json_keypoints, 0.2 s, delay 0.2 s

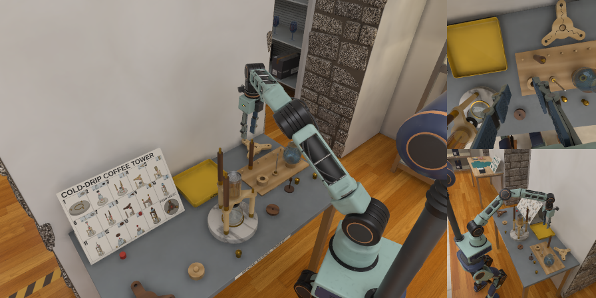R 571 -298 1044, 5 -1 -100, -23 -97 0, 46. Base. Camera 62 721 1846, 42 -66 -62, -85 -53 -1
{"arm": {"points": [565.2, -296.8, 1163.7, 578.9, -265.9, 1044.0, 563.9, -329.7, 1043.8]}, "base": [0.0, 0.0, 0.000]}

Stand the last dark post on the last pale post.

{"arm": {"points": [579.9, -365.5, 1128.9, 597.3, -337.3, 1009.0, 571.6, -397.6, 1009.0]}, "base": [0.1, 0.0, 0.000]}
